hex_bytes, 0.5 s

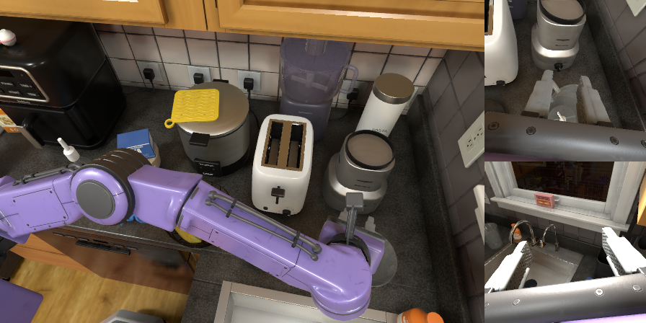R -159 304 -473, 94 20 27, 30 -16 -94, 94. L 201 546 243, 42 60 68, 88 -8 -48, 34. Camera 815, -3 81 58, 100 4 0

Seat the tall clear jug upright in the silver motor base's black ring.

8007FD7FC80080080000076A6DE8F551383AA6FA9B
